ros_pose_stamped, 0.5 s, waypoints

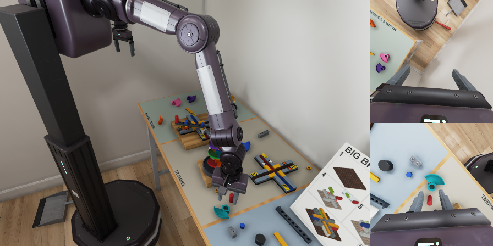R 46 -677 66, 0 0 -100, -28 96 0, 40. L 460 219 279, 0 0 -100, 0 100 0, 110. Base. Camera -476 -886 797, 65 48 -59, 58 -81 -2
right_pose: {position: {x: 0.0458, y: -0.6767, z: 0.0664}, orientation: {x: -0.139, y: 0.990, z: -0.001, w: 0.002}}
right_gripper: {position: 0.0396}
left_pose: {position: {x: 0.4603, y: 0.2190, z: 0.2794}, orientation: {x: 0.001, y: -1.000, z: 0.000, w: 0.001}}
left_gripper: {position: 0.1100}
base: {forward: 0.0000, left: 0.0000, turn_left: 0.000}

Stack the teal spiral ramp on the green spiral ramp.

right_pose: {position: {x: 0.0463, y: -0.6759, z: 0.0206}, orientation: {x: -0.136, y: 0.991, z: -0.001, w: 0.002}}
left_pose: {position: {x: 0.4602, y: 0.2190, z: 0.2794}, orientation: {x: 0.000, y: -1.000, z: 0.001, w: 0.001}}
